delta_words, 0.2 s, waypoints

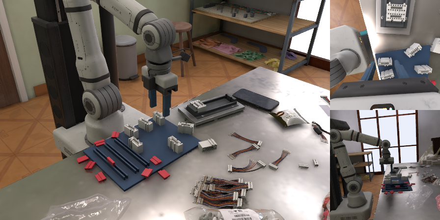R -12 465 768, 1 100 1, 61 0 -79, 55. Camera 1271, 1 52 85, 100 -1 0

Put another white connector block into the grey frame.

R left 3 down 11 near 1 cw 3
